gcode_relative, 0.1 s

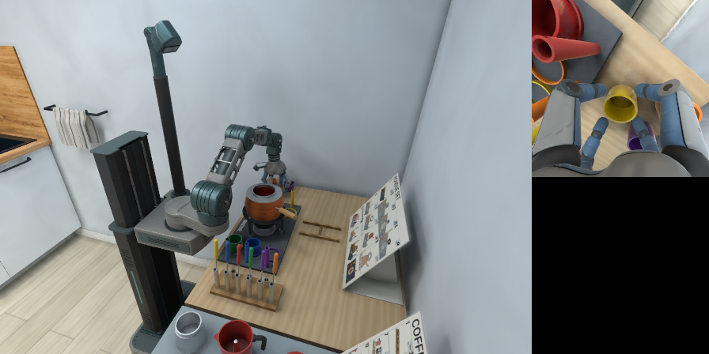R 336 415 893, 12 -8 -99, 18 98 -6, 68, tips 0 -44 157, 44 0 157, 0 44 158, -44 0 157. Base. Camera 656 -794 1671, -26 83 -49, 95 30 0

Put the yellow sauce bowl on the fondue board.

G4 P0
